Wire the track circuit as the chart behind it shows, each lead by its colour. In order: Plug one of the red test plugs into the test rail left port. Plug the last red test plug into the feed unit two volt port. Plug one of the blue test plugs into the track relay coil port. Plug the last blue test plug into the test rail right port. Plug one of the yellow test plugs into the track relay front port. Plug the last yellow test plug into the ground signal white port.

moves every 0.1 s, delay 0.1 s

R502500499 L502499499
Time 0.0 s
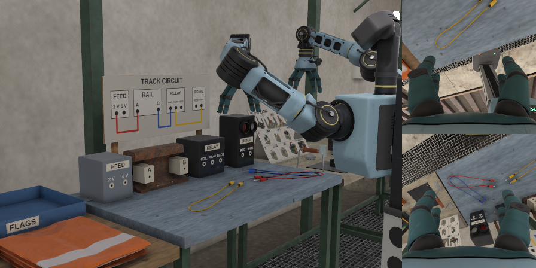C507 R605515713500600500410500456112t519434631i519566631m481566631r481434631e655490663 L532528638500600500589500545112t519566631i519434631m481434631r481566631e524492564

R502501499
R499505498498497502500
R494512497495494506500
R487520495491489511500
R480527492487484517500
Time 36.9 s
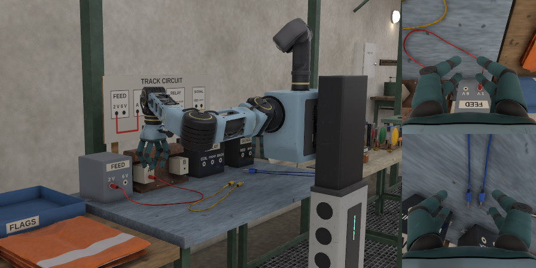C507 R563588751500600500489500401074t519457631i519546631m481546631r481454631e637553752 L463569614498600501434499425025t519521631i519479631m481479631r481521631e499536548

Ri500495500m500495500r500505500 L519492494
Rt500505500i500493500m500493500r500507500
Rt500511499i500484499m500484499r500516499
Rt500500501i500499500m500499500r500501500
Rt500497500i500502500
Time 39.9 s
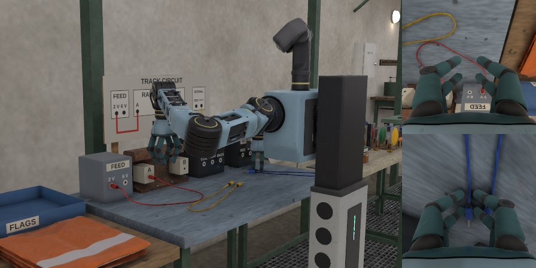C507 R563606751500600500486500401014t519485631i519515631m481515631r481485631e640557749 L469566612500600500433500425025t519521631i519479631m481479631r481521631e500538547

Rt500516493i500477489m500477489r500523489
Rt500523487i500466478m500464477r500535477
Rt500521487i500469477m500461473r500538473
Rt500516491i500476484m500468480r500531480
Rt500518491i500474483m500466479r500533479
Rt500523486i500468475m500460470r500540470
Rt500524485i500467473m500459468r500541469
Rt500524484i500466472m500458468r500541468
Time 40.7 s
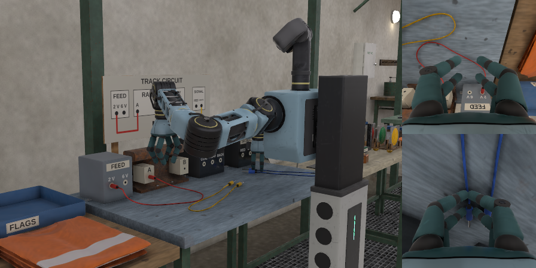C507 R563606750500600500486500401000t519492628i519505627m481512630r481489630e640557749 L469566612500600500433500425025t519521631i519479631m481479631r481521631e500538547

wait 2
R500489499
R498477497500502500500
R492463488500504500500
R484456477500508500500e475494509
R474457465500512500500e461492511
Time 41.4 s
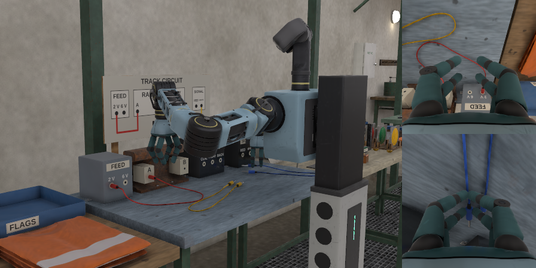C507 R561597748500600500482500402000t519492628i519505627m481512630r481489630e636556750 L469566612500600500433500425025t519521631i519479631m481479631r481521631e500538547

R466462455500516501500e451487512
R460470447499518501500e443484510
R457478443499520501500e439480507
R456486440499521501500e436477502
R455492440500521501500e433474496
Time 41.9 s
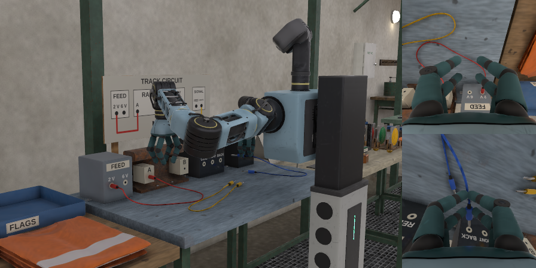C507 R545585727499600501458500409000t519492628i519505627m481512630r481489630e614549754 L469566612500600500434500425025t519521631i519479631m481479631r481521631e500538547

R454500441500521501500e435479490
R454507445500520501500e436488482
R455514457500518501500
R458519471499515501500
R466520487
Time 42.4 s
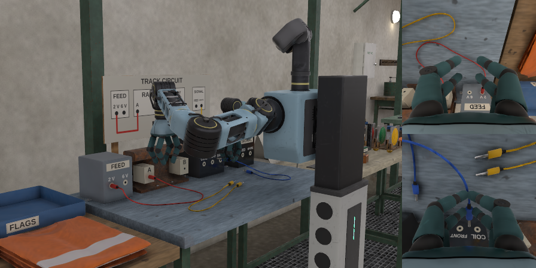C507 R526588707500600502435502424000t519492628i519505627m481512630r481489630e589545748 L469567612500600500433500425025t519521631i519479631m481479631r481521631e500538547

R475519499499505502500
R486513504
hold
hold
hold
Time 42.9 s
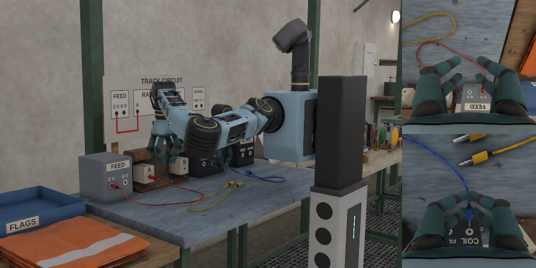C507 R519593707499600501432500426000t519492628i519505627m481512630r481489630e586547745 L469566612500600500433500425025t519521631i519479631m481479631r481521631e500538547

R501500500
hold
hold
hold
hold
R502500501
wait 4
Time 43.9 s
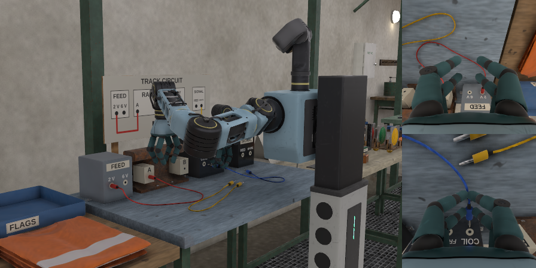C507 R519593708498600501432500426000t519492628i519505627m481512630r481489630e586547745 L469566612500600500433500425025t519521631i519479631m481479631r481521631e500538547

R498500502501500501500
R495500505
R492500508502500502500
R491500509
R490499510
R490499510
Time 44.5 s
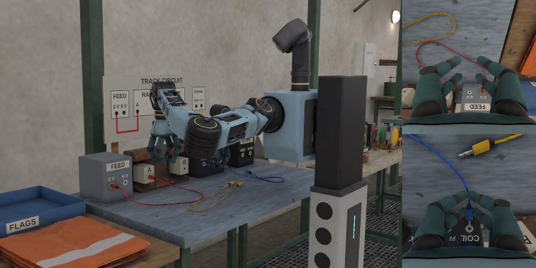C507 R516593710497600503432500427000t519492628i519505627m481512630r481489630e585546745 L469566612500600500433500425025t519521631i519479631m481479631r481521631e500538547

R490499510
R490499510
R490499510
R490499510
R489500511
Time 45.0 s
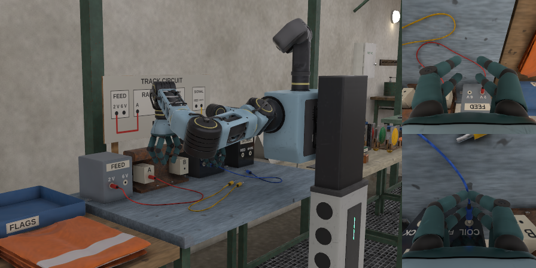C507 R512593714497600503432500426000t519492628i519505627m481512630r481488630e583546744 L469566612500600500433500425025t519521631i519479631m481479631r481521631e500538547

R490500511
R490500511
R490500510
R493500508
R496500505
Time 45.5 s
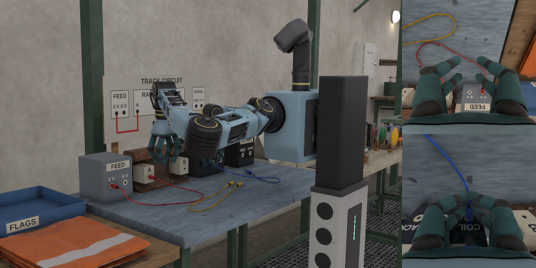C507 R509593716497600503432500426000t519492628i519505627m481512630r481488630e582545743 L469566611500600500433500425025t519521631i519479631m481479631r481521631e500538547

R499500503
R502500500m500459467
R504500498
R505500497
hold
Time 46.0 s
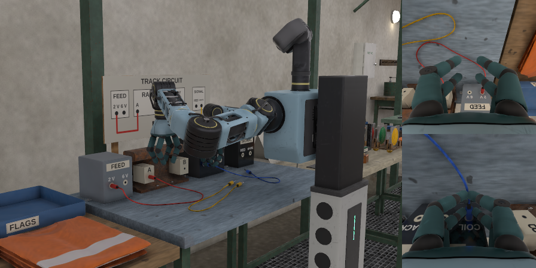C507 R510593716497600503432500427000t519492628i519505627m481512630r481488630e582545743 L469567612500600500434500425025t519521631i519479631m481479631r481521631e500538547

hold
hold
L503499499
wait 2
R502500500t499522487i500470477m500462472r500538472
R500500501t499509495i500485491m500477487r500522487
Rt499494502i500507502m500500499r500500499
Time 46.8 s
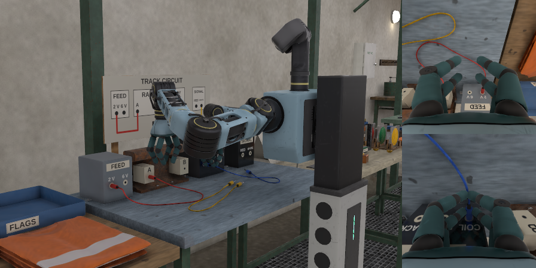C507 R510593716496600503432500427000t519492628i519505627m481512630r481488630e582545743 L469567612500600500433500425025t519521631i519479631m481479631r481521631e500538547

Rt500488503i500516504m500509501r500491501
R502500500t500486503i500518504m500510501r500491501
R503498499t500490502i500516503m500509501r500491501
R508491497500501500500t500497501i500506501m500504501r500496501
R513482495500502500500i500501500m500501500r500499500
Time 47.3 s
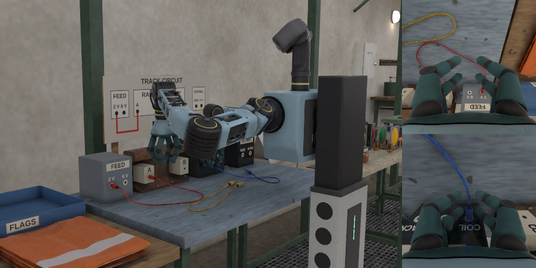C507 R510593716497600503432500427027t518478631i519522631m481521631r481479631e583545743 L469567612500600500433500425025t519521631i519479631m481479631r481521631e500538547

R523475499500504500500t500501500i500498500m500499500r500501500
R532473505499508499500e520489515
R543476514499512499500
R551481522499516499500
R557488528499518498500
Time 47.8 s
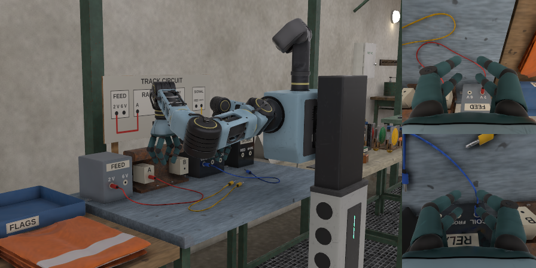C507 R521584717497600503425500433025t518479632i519521631m481521631r481479631e592542750 L469567612500600500433500425025t519521631i519479631m481479631r481521631e500538547

R559494531498519498500
R558501531498519498500
R555507529498518498500
R549511526499516498500
R542514522499514498500
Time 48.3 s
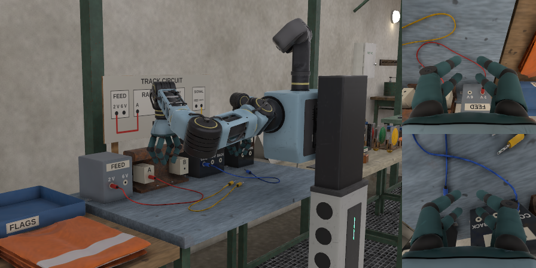C507 R543583729499600501411499454025t518479632i519520631m481521631r481479631e616543756 L469567612500600500433500425025t519521631i519479631m481479631r481521631e500538547

R533513517499511499500
R524511512499508499500
R515507507
hold
hold
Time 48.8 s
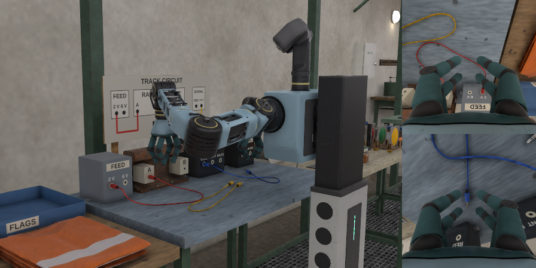C507 R554587735500600500406500466025t518479632i519520631m481521631r481479631e627543756 L469566612500600500433500425025t519521631i519479631m481479631r481521631e500538547

hold
R501500500
hold
R501503500
R501509500
R502517500
R502523500500499500500
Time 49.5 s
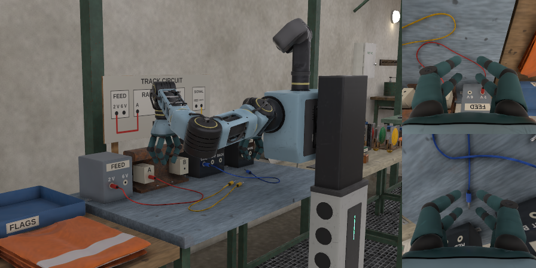C507 R554589735500600500406500466025t518479632i519520631m481521631r481479631e627544756 L469567612500600500433500425025t519521631i519479631m481479631r481521631e500538547

R502528500
R501531500
R501530500500499501500
R501527500
R502522500t500506500i500494500m500495500r500505500
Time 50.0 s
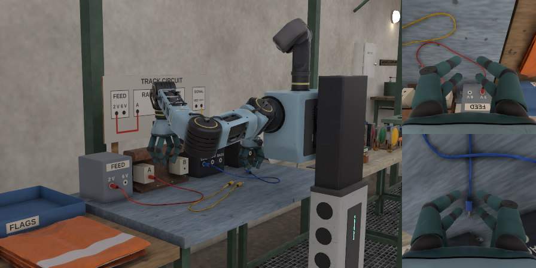C507 R554601735500600500406500465025t518479632i519520631m481521631r481479631e628548755 L469567612500600500433500425025t519521631i519479631m481479631r481521631e500538547

R502516500
R501510500m500495500e500500500
Rt500503499i500496499m500496499r500503499
R501503500t500507497i500490496m500490497r500509497
Rt500508497i500488495m500489496r500511496
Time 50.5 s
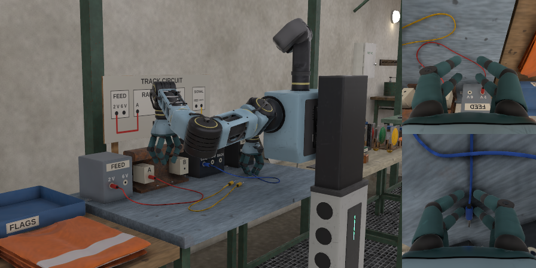C507 R555606735500600500406500465014t518485631i519515631m481515631r481484631e629548754 L469566612500600500433500425025t519521631i519479631m481479631r481521631e500538547

Rt500508497m500490496
Rt500496502i500506502m500501501r500499501
Rt500500501i500499500m500496499r500504499
Rt500509496i500485493m500482492r500518492
Rt500518490i500472483m500470483r500530483
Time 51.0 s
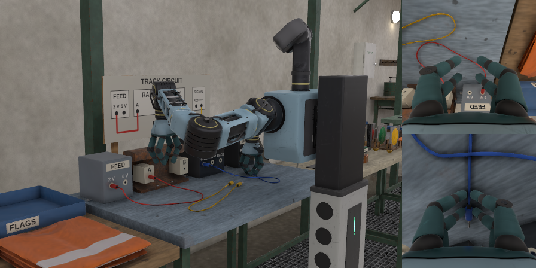C507 R555606735500600500406500465005t518489630i519510629m481513630r481486630e629548754 L469567612500600500433500425025t519521631i519479631m481479631r481521631e500538547

Rt500518490i500473483m500469482r500531482
Rt500526483i500463470m500460469r500541469
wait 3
R500491499
R499479498
R494465493500498500500
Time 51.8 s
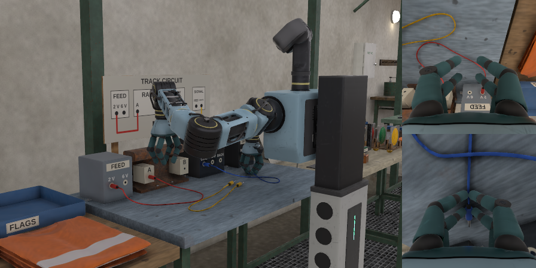C507 R554604735500600500406500465000t519491629i519507628m481511630r481488629e629548755 L469567612500600500433500425025t519521631i519479631m481479631r481521631e500538547

R488457485500496500500
R479456474500494500500
R470459464500492500500
R463467456500490500500
R459474452500488500500e436494492
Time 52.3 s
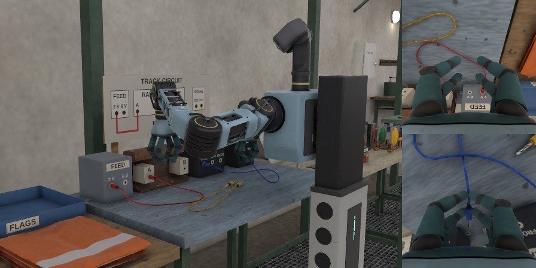C507 R545588725500600500410500457000t519491629i519507628m481511630r481488629e614545755 L469566612500600500434500425025t519521631i519479631m481479631r481521631e500538547

R457482449500488500500e435487488
R456488448500488500500e436484483
R455493447501487501500
R455497446500487501500
R455501446500487501500
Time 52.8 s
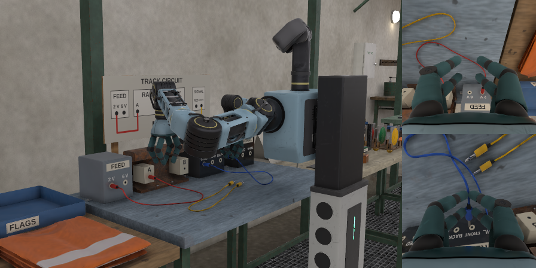C507 R527583704500600501419501442000t519491629i519507628m481511630r481488629e587541748 L469567612500600500433500425025t519521631i519479631m481479631r481521631e500538547

R455504447500487501500
R455508449500488502500
R456512454500488502500
R459518468500491502500
R463522484500493502500
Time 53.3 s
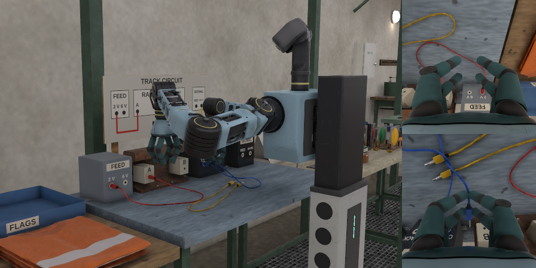C507 R508586684500600502429501429000t519491629i519507628m481511630r481488629e568541731 L469567612500600500434500425025t519521631i519479631m481479631r481521631e500538547

R471522498
R479519506
R489512507
R495506505
hold
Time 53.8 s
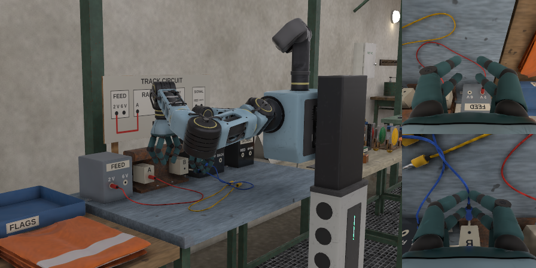C507 R499593685499600501432500427000t519491629i519507628m481511630r481488629e564542725 L469567612500600500433500425025t519521631i519479631m481479631r481521631e500538547

hold
hold
hold
R499500503500500501500
R496500505501499502500
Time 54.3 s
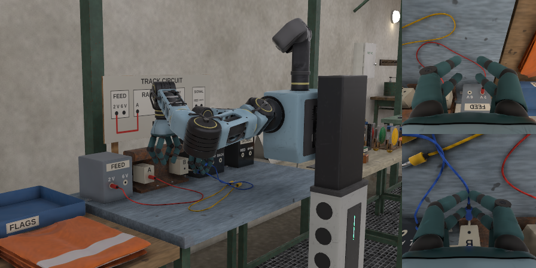C507 R499593685498600501432500427000t519492629i519507628m481511630r481488629e564543726 L469567612500600500434500425025t519521631i519479631m481479631r481521631e500538547

R494500508
R493500509502499502500
R492499509
R492499509
R491499509
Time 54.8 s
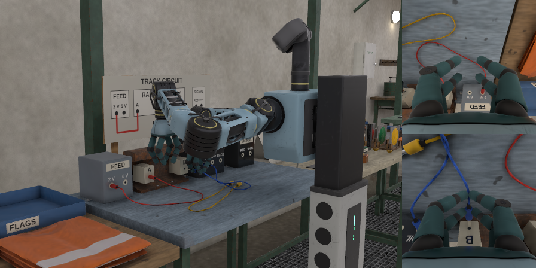C507 R496593688497600503433500426000t519492629i519507629m481511630r481488629e564542725 L469567612500600500433500425025t519521631i519479631m481479631r481521631e500538547

R491499509
R491499509
R491499509
R491500509
R491500510
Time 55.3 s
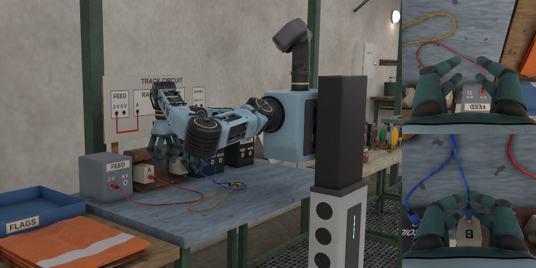C507 R492593692497600503433500426000t519492629i519507629m481511630r481488629e563541723 L469566612500600500433500425025t519521631i519479631m481479631r481521631e500538547

R491500510
R491500510
R492500509
R493500508
hold
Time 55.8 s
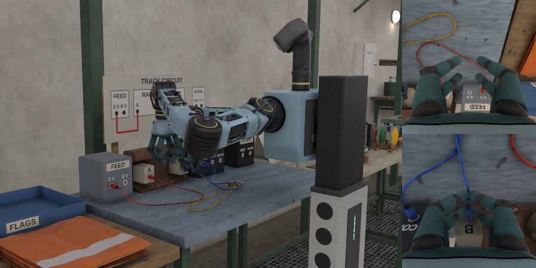C507 R489593694497600503433500426000t519492629i519507629m481511630r481488629e562541722 L469566611500600500434500425025t519521631i519479631m481479631r481521631e500538547

hold
R498500503
R501500501e501497503
R503500499e502497504
R504500498
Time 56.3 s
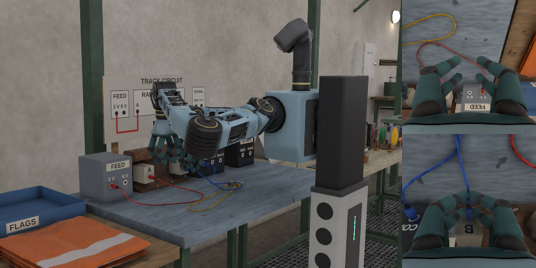C507 R490593694496600503433500426000t519492629i519507629m481511630r481488629e562540722 L469567612500600500433500425025t519521631i519479631m481479631r481521631e500538547

hold
hold
hold
hold
R501500500t500523486i500466474m500463473r500537473
R499500502t500510494i500482489m500478488r500522488
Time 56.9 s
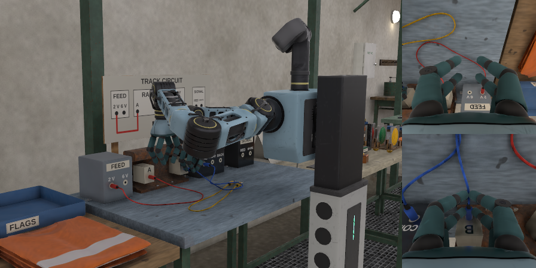C507 R490593694496600503433500426000t519492629i519507629m481511630r481488629e562540723 L469567612500600500433500425025t519521631i519479631m481479631r481521631e500538547

Rt500494501i500504500m500500499r500500499
R500500501t500488502i500513502m500509501r500492501
R501500501t500487503i500516503m500510502r500491502
R503498499i500513503m500510502r500492502
R508489496500502500500t500497501i500506501m500505501r500496501
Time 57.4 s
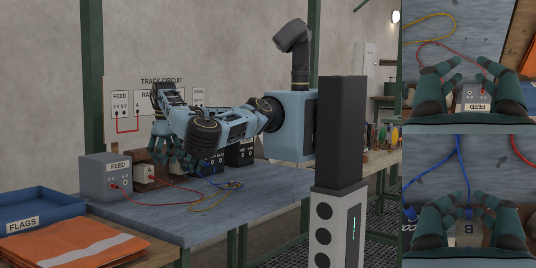C507 R489593694496600503433500426025t519479631i519520631m481520631r481480631e562540722 L469567612500600500433500425025t519521631i519479631m481479631r481521631e500538547

R516480491500506500500i500501500m500501500r500499500
R527475488499517500500r500501500
R539478488499530499500i500499500
R547486490498542499500
R552496491498551498500e520510524
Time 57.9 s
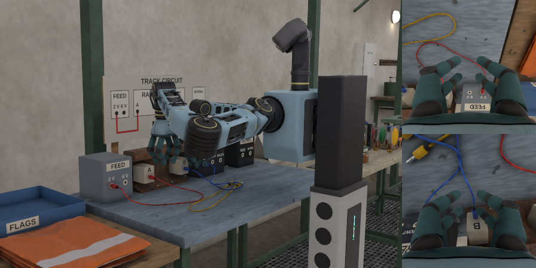C507 R500585690497600503415499447026t519479632i519521631m481521631r481479631e566540729 L469567612500600500433500425025t519521631i519479631m481479631r481521631e500538547

R554502492497555498500
R553505492497556499500e523507524
R549505493497552499500e522503522
R544505494498546499500e519502518
R535504495498536499500
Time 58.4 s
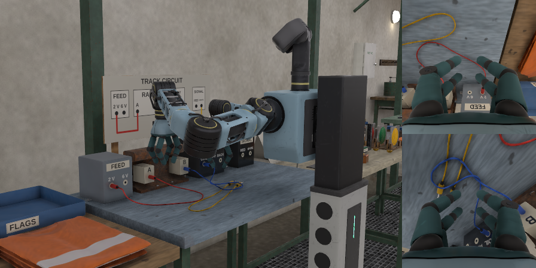C507 R520587687499600501401499517026t519479632i519521631m481521631r481479631e575542738 L469567612500600500433500425025t519521631i519479631m481479631r481521631e500538547

R527503496499527499500
R517502498499517499500
R509501499
hold
hold
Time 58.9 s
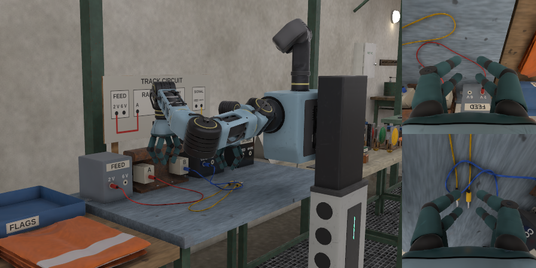C507 R526588685500600500409500541026t519479632i519521631m481521631r481479631e578544741 L469567612500600500433500425025t519521631i519479631m481479631r481521631e500538547

hold
R501506500t500501500m500499500
R501512500
R501520501500501500500
R501525501
R502529501
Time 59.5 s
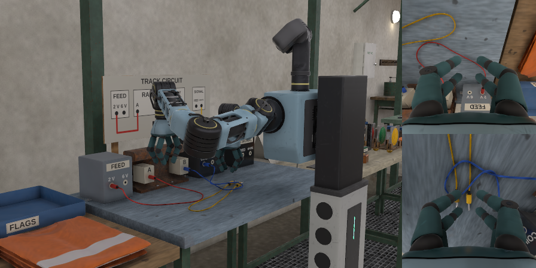C507 R526592686500600500409500541025t519480631i519521631m481520631r481479631e579547741 L469567612500600500433500425025t519521631i519479631m481479631r481521631e500538547

R502531500500501500500
R502529500
R501525500t500506500i500495500m500495500r500506500
R501518500
R501513500m500495500
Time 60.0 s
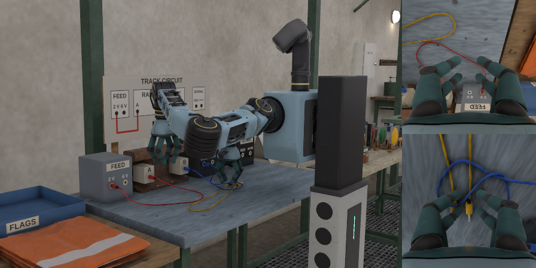C507 R526604686501600500409501542021t519482632i519519631m481519631r481481631e580552740 L469567612500600500433500425025t519521631i519479631m481479631r481521631e500538547

R501507500t500503499i500496499m500496499r500504499
Rt500500499i500498500m500498500r500501500
Rt500503500i500496500m500496500r500504500
Rt500509497i500488496m500487495r500513495
Rt500518492i500476487m500474487r500527486
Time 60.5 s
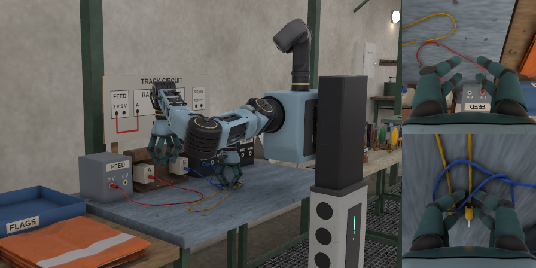C507 R526606686501600500409500542011t519487631i519514631m481515631r481485631e580552740 L469567612500600500433500425025t519521631i519479631m481479631r481521631e500538547

Rt500523487i500468479m500466478r500536477
Rt500522487i500469478m500464476r500538475
Rt500526482i500463470m500459467r500543466
hold
Rt500526483
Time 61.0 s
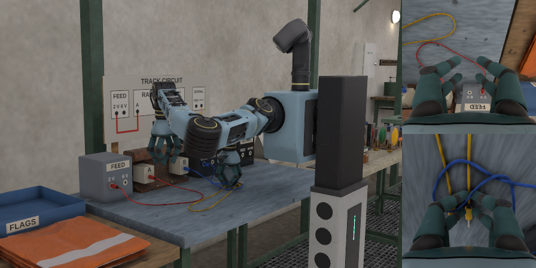C507 R526606686501600500409501542000t518493629i519508629m481511630r481488630e580552740 L469567612500600500433500425025t519521631i519479631m481479631r481521631e500538547

hold
hold
R501491501500499501500
R502479503500497501500
R504467508500489501500
R506462514500481500500
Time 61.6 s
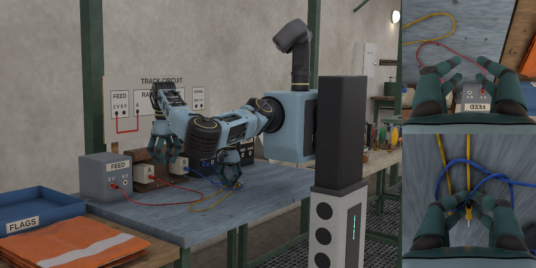C507 R526602686500600500409500541000t518493629i519508629m481511630r481488630e581550741 L469567612500600500433500425025t519521631i519479631m481479631r481521631e500538547

R508467521501471500500e510478514
R509475526501464500500e514480515
R510482529501459500500e518483516
R511487531501458499500
R511490531501457499500
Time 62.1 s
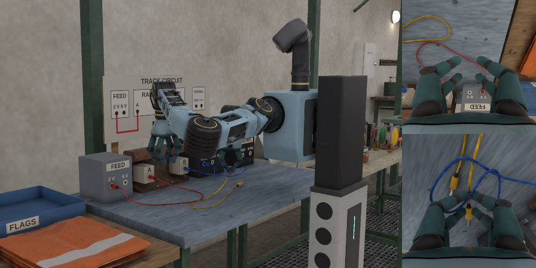C507 R529591695499600501400499498000t519493629i519508629m481511630r481488630e587543747 L469567612500600500433500425025t519521631i519479631m481479631r481521631e500538547

R510491531501457500500
R509493531501458500500
R506495532501459500500
R501502533501464500500
R495508532501471500500
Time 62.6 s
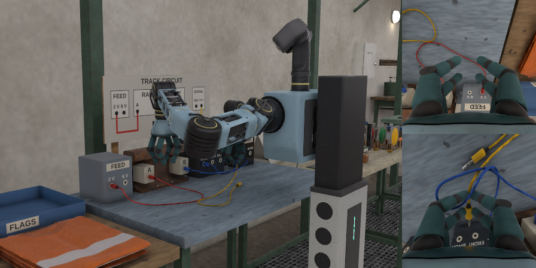C507 R532588708499600501418500443000t519493629i519508629m481511630r481488630e596540752 L469567612500600500433500425025t519521631i519479631m481479631r481521631e500538547

R491512527501481501500
R489513520501489501500
R492509512
hold
R500502502
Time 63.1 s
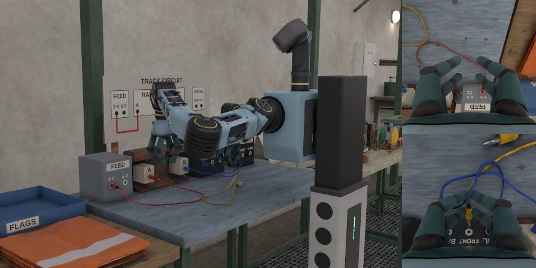C507 R529593717498600501433500426000t519493629i519508629m481511630r481488630e597541752 L469567612500600500433500425025t519521631i519479631m481479631r481521631e500538547

hold
hold
hold
R498499502
R496499505501501501500
R493499507
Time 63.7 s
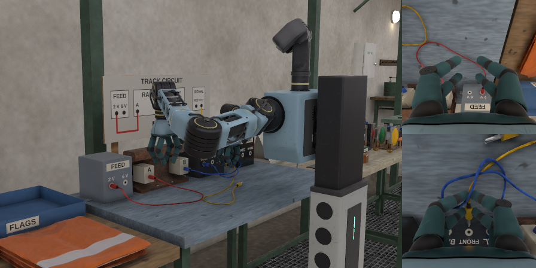C507 R528593718498600502433500426000t519493629i519508629m481511630r481488630e597541752 L469567612500600500433500425025t519521631i519479631m481479631r481521631e500538547

R492499508502501501500
R491500509
R491500509501500501500
R492500509e496496499
R492499509
